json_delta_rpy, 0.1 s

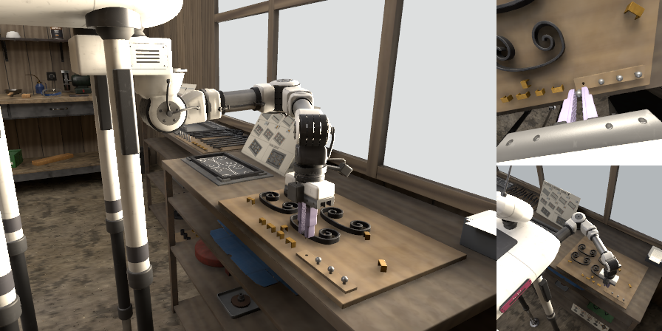R 442 -367 76, 0 -1 -100, 1 -100 1, 12. Base. Camera -26 -930 434, 47 84 -28, 87 -49 1

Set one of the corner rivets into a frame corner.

{"arm": {"position": {"x": 7.6, "y": 18.1, "z": 1.7}, "grip": 0.00}}
